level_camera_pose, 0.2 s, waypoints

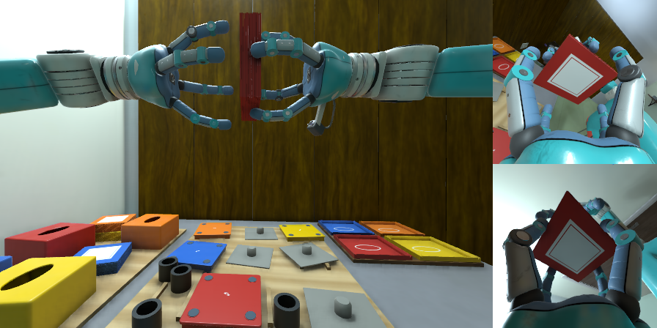R 17 -129 281, -100 1 -1, 1 -10 -99, 98, tips 0 -56 124, 54 0 124, 0 55 124, -54 0 124. L -35 -128 282, 100 -1 0, -1 -100 -10, 123, tips 0 68 123, 68 0 124, 0 -68 123, -68 0 123. Base. Head 0 0. Camera 247, 0 0 100, 100 0 0
R504468320400501499501490401098t500500500i500500500m500500500r500500500 L491468320600499500499400490123t500500500i500500500m500500500r500500500 B500500500 E500500

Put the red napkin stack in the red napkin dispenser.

R504468320400501499501490401083t500508500i486501500m500485500r515501500 L491468320600499500499400490124 B513500493
